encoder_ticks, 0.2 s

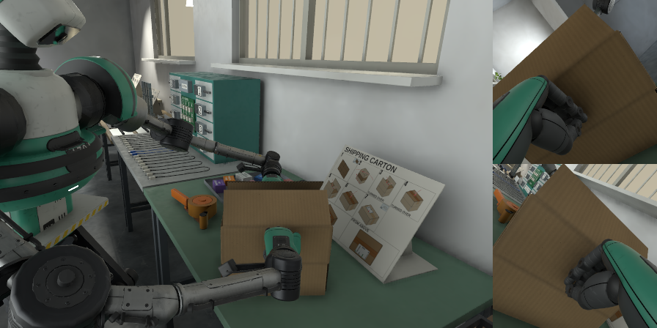R joints 57 16 -74 61 135 -51 -93, 476 123 128, -5 58 -81, -10 81 58, 0, tips 15 42 124, 21 51 126, 4 49 125, -12 51 122, -29 81 111. L joints 30 55 -32 56 -43 90 73, 440 350 126, 9 -59 -80, -12 79 -59, 0, tips 14 -43 118, 24 -48 125, 4 -45 124, -12 -50 121, -28 -53 109. Torso joints 328. Base. Camera 519 -542 574, -15 94 -31, 99 16 1
2699,2227,1209,2740,3579,1468,994,0,15,42,124,21,51,126,4,49,125,-12,51,122,-29,81,111,2393,2679,1685,2680,1560,3069,2880,0,14,-43,118,24,-48,125,4,-45,124,-12,-50,121,-28,-53,109,328,0,0,2048

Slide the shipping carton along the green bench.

2707,2259,1215,2762,3574,1436,1007,0,16,44,123,21,48,124,4,49,124,-12,51,122,-27,88,109,2415,2691,1682,2648,1552,3105,2876,0,10,-39,119,24,-47,125,3,-50,126,-12,-51,122,-28,-54,109,328,0,0,2048
